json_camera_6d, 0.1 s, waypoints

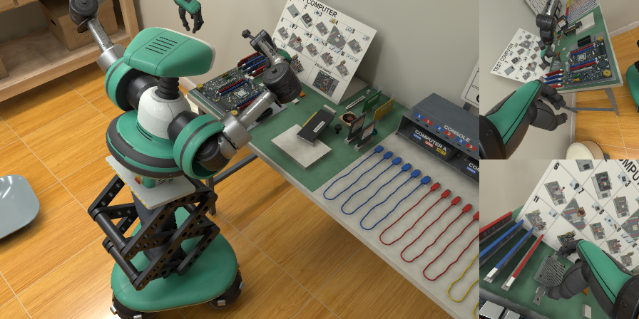R 147 -352 1757, 1 67 74, 76 -49 43, 72, tips 15 3 125, 24 91 125, 6 91 125, -10 40 67, -21 39 59. L -192 -524 1749, 1 67 74, -94 -24 24, 13, tips 15 -33 125, 24 -61 126, 7 -61 126, -10 -41 66, -21 -39 59. Base. Camera 1964, -1 -67 -74
{"right": {"position": [0.147, -0.352, 1.757], "rotation": [-0.650, -0.559, 0.514, 0.760, -0.491, 0.426], "gripper": 0.072, "thumb": [0.015, 0.003, 0.125], "index": [0.024, 0.091, 0.125], "middle": [0.006, 0.091, 0.125], "ring": [-0.010, 0.040, 0.067], "little": [-0.021, 0.039, 0.059]}, "left": {"position": [-0.192, -0.524, 1.749], "rotation": [-0.339, 0.703, -0.625, -0.940, -0.243, 0.237], "gripper": 0.013, "thumb": [0.015, -0.033, 0.125], "index": [0.024, -0.061, 0.126], "middle": [0.007, -0.061, 0.126], "ring": [-0.010, -0.041, 0.066], "little": [-0.021, -0.039, 0.059]}, "base": [0.000, 0.000, 0.000]}

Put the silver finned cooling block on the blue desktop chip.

{"right": {"position": [0.147, -0.341, 1.769], "rotation": [-0.649, -0.567, 0.507, 0.761, -0.493, 0.423], "gripper": 0.073, "thumb": [0.015, 0.002, 0.124], "index": [0.024, 0.090, 0.126], "middle": [0.006, 0.090, 0.125], "ring": [-0.010, 0.040, 0.065], "little": [-0.021, 0.039, 0.059]}, "left": {"position": [-0.192, -0.524, 1.750], "rotation": [-0.328, 0.708, -0.625, -0.944, -0.231, 0.233], "gripper": 0.014, "thumb": [0.015, -0.032, 0.125], "index": [0.024, -0.061, 0.126], "middle": [0.007, -0.060, 0.126], "ring": [-0.010, -0.041, 0.066], "little": [-0.021, -0.040, 0.059]}, "base": [0.000, 0.000, 0.001]}
